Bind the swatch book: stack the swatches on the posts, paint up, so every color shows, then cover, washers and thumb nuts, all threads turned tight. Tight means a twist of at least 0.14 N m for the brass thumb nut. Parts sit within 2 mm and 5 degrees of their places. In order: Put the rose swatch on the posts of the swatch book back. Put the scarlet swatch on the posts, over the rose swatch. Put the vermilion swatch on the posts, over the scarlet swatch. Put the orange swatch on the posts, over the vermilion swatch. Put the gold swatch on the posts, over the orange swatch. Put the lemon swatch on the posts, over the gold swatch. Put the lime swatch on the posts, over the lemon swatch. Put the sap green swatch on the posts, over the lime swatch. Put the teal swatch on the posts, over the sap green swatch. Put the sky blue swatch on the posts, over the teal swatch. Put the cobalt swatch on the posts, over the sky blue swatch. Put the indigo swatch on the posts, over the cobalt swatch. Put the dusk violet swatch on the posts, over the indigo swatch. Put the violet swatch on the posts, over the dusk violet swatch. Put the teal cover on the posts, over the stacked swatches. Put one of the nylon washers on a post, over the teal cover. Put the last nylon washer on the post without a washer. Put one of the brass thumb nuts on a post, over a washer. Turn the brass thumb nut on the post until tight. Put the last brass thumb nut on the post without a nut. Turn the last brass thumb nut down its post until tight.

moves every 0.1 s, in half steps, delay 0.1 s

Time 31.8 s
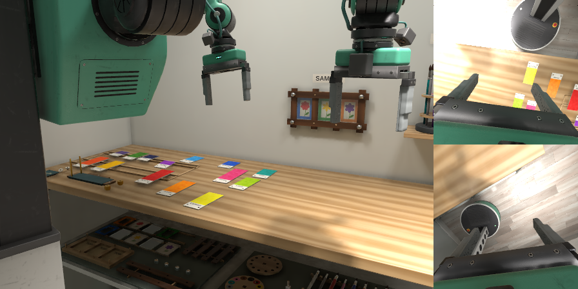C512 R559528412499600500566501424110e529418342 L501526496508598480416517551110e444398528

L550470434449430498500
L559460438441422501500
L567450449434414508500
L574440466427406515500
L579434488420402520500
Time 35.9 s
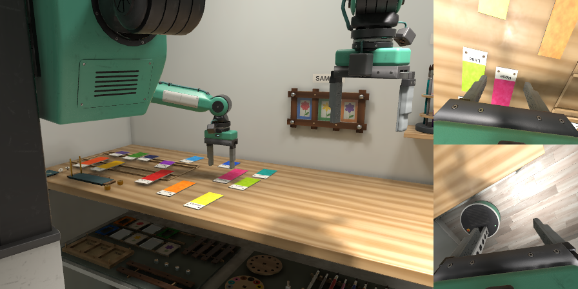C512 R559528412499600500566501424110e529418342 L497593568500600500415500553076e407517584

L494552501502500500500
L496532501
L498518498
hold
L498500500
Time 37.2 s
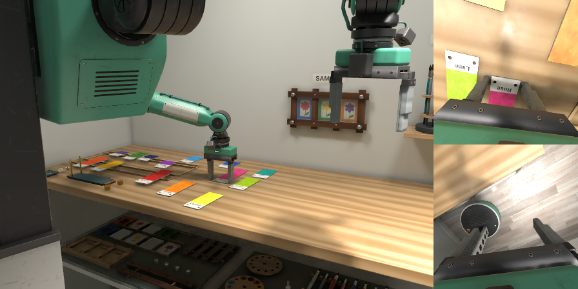C512 R559528412499600500566501424110e529418342 L496605568500600500415500553069e408523581

hold
L498498498500500500482
hold
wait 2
L498498500
L498482500500500500490
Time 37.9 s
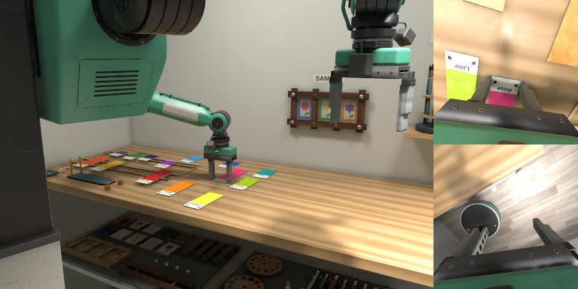C512 R559528412499600500566501424110e529418342 L496605568500600500415499553058e408523581

L496454501
L474432502498510498500e473464524
L438424506498522498500
L404438509498532498500
L382464512496542499500
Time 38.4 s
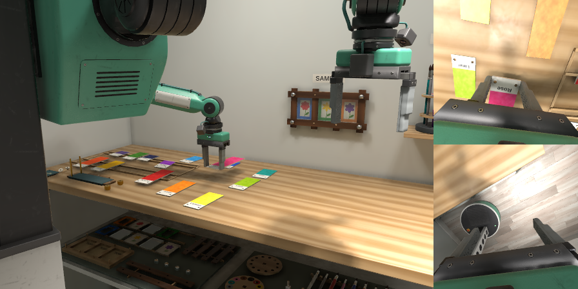C512 R559528412499600500566501424110e529418342 L488590569501600500421501562058e400516586

L372482512496546499500
L370488512496546499500
L370488512498546498500
L372486512498546498500
L370486512498546498500
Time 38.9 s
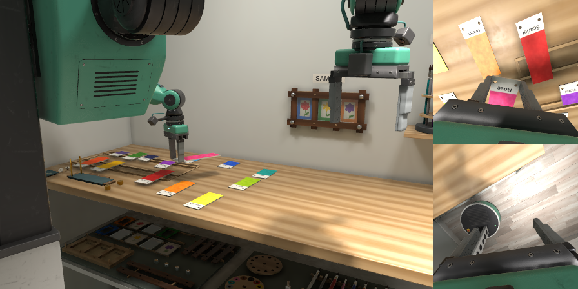C512 R558528412499600500566501424110e529418342 L454585573502600496454504589058e368504589

L370486512497548496500
L372486512497546496500
L372486512497546496500
L372486512497546496500
L372486512497548496500
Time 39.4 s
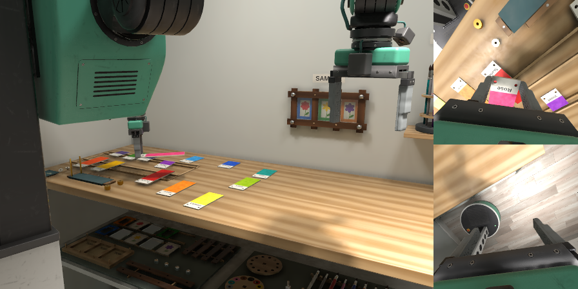C512 R558528412499600500566501424110e529418342 L419582577503600492497508600058e337487580

L372486512497548496500
L372486512499546494500
L374486511499546494500e442436436
L378486511499544494500
L400494509499536496500
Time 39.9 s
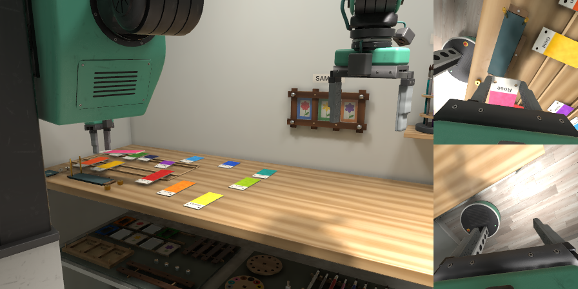C512 R558528412499600500566501424110e529418342 L385578581504599488540509591058e316467564

L428508507500522498500
L460512502500512500500
L484506500
L498500498
hold
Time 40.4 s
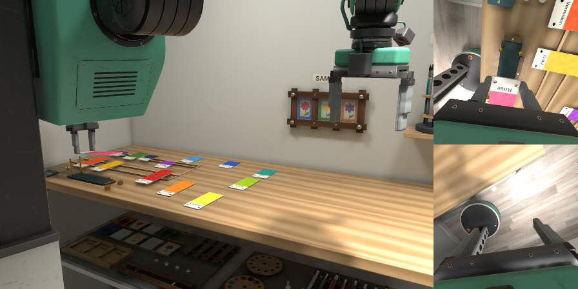C512 R559528412499600500566501424110e529419342 L371580583504599487553509584058e312460557

hold
hold
hold
L502498498
L502498498500500498500
hold
